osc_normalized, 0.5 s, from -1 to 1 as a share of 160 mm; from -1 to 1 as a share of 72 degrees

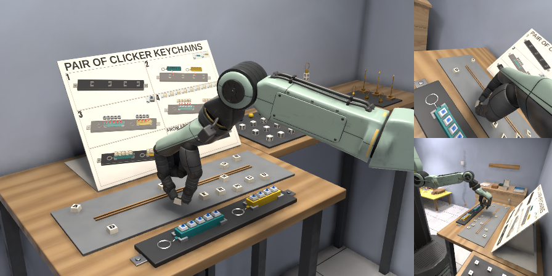R 553 293 51, 0 0 -100, 89 46 0, 2, tips 20 40 149, 21 69 151, 8 53 81, -13 49 72. Base. Camera -148 647 486, 80 -47 -38, -51 -86 0

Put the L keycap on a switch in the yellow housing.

[-0.289, -0.704, 0.082, -0.002, 0.020, -0.281, 0.99, 0.006, 0.001, -0.001, 0.000, 0.000, 0.000, 0.000, 0.007, -0.003, 0.000, 0.000, 0.000, 0.000, 0.000, 0.000]
